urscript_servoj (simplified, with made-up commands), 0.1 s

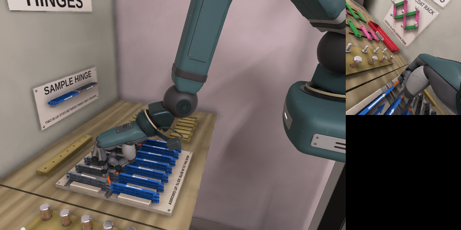R joints -33 44 124 -40 1, 509 307 70, 23 16 -96, 81 51 28, 0, tips 21 44 80, 17 48 125, 6 43 75. Torso joints 634. Base. Camera 215 647 414, 34 -85 -41, -92 -39 4
servoj([-0.5706, 0.7623, 2.1566, -0.7067, 0.0111])
rq_move(255)
set_thumb([0.021, 0.044, 0.080])
set_index([0.017, 0.048, 0.125])
set_middle([0.006, 0.043, 0.075])
set_torso([0.634])
set_base([0.000, 0.000, 0.0000])

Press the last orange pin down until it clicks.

servoj([-0.5684, 0.7538, 2.1508, -0.6593, 0.0045])
